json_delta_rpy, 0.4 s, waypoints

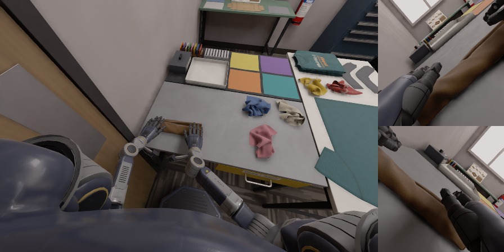R 419 66 768, 36 6 -93, 92 16 37, 30, tips 56 104 74, 26 143 96, 4 153 102, -18 145 98, -40 123 85. L 420 277 768, 37 -5 -93, -92 13 -37, 30, tips 56 -104 74, 26 -144 97, 4 -153 102, -18 -146 97, -40 -123 85. Base. Head 12 58. Camera 99 15 1462, 52 11 -85, 21 -98 0

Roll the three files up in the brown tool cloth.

{"right": {"position": {"x": 2.0, "y": 0.4, "z": -18.0}, "rotation": {"roll": 0.1, "pitch": -0.1, "yaw": 0.0}, "grip": 0.32, "thumb": {"thumb_x": 0.4, "thumb_y": 0.0, "thumb_z": 0.6}, "index": {"index_x": -0.1, "index_y": 0.0, "index_z": 0.0}, "middle": {"middle_x": -0.2, "middle_y": -0.1, "middle_z": 0.0}, "ring": {"ring_x": 0.3, "ring_y": -0.8, "ring_z": 0.3}, "little": {"little_x": 0.1, "little_y": -0.6, "little_z": 0.4}}, "left": {"position": {"x": 2.0, "y": 0.4, "z": -18.0}, "rotation": {"roll": 0.0, "pitch": -0.1, "yaw": 0.0}, "thumb": {"thumb_x": 0.4, "thumb_y": -0.2, "thumb_z": 0.2}, "index": {"index_x": -0.1, "index_y": 0.7, "index_z": 0.6}, "middle": {"middle_x": 0.0, "middle_y": 0.9, "middle_z": 0.9}, "ring": {"ring_x": -0.2, "ring_y": -1.4, "ring_z": -1.3}}, "base": {"forward": 0.5, "left": 0.0, "turn_left": 0.0}, "head": {"pan": -0.1, "tilt": -0.1}}
